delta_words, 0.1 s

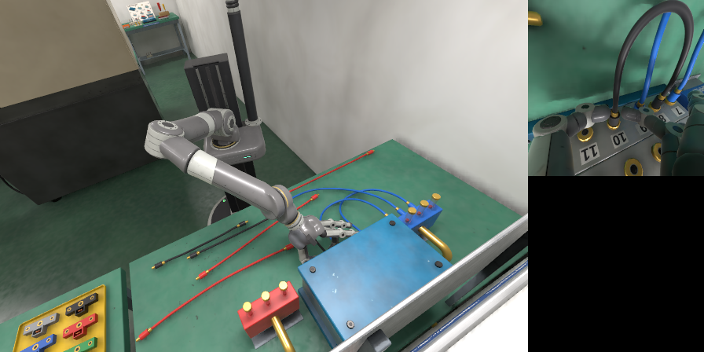R 119 761 382, 56 80 -22, 78 -42 46, 15, tips 0 -21 158, 30 118 163, 0 18 160, -30 117 164. Base. Camera 811, -9 70 71, 99 12 0

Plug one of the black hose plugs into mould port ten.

R right 0 open 7t500496501i500507495m500504501r500508493 B500500500
